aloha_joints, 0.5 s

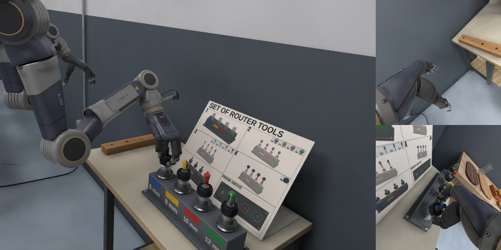R joints 30 20 -43 97 -26 -114 87, 436 -297 133, 1 -1 -100, 7 -100 1, 36, tips 14 20 124, 24 71 125, 6 71 126, -10 43 56, -22 41 51. L joints 19 15 24 120 25 -109 -41, 384 339 219, 0 0 -100, -98 19 0, 96, tips 15 12 123, 21 -106 124, 4 -106 125, -13 -107 122, -28 -104 102. Torso joints 680. Base. Camera -28 -929 529, 61 72 -34, 78 -61 11
[0.337, 0.261, 0.418, 2.096, 0.437, -1.903, -0.719, 1.00, 0.015, 0.012, 0.123, 0.021, -0.106, 0.124, 0.004, -0.106, 0.125, -0.013, -0.107, 0.122, -0.028, -0.104, 0.102, 0.530, 0.351, -0.759, 1.694, -0.451, -1.990, 1.510, 0.38, 0.014, 0.020, 0.124, 0.024, 0.071, 0.125, 0.006, 0.071, 0.126, -0.010, 0.043, 0.056, -0.022, 0.041, 0.051, 0.680, 0.000, 0.000, 0.000]

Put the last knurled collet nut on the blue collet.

[0.337, 0.260, 0.418, 2.096, 0.438, -1.904, -0.719, 1.00, 0.015, 0.012, 0.123, 0.021, -0.106, 0.124, 0.004, -0.106, 0.125, -0.013, -0.107, 0.122, -0.028, -0.104, 0.102, -0.099, 0.365, 0.027, 1.584, -0.713, -2.008, 1.524, 0.49, 0.014, 0.016, 0.124, 0.024, 0.078, 0.125, 0.006, 0.079, 0.126, -0.010, 0.042, 0.060, -0.022, 0.040, 0.054, 0.680, 0.000, 0.000, 0.000]
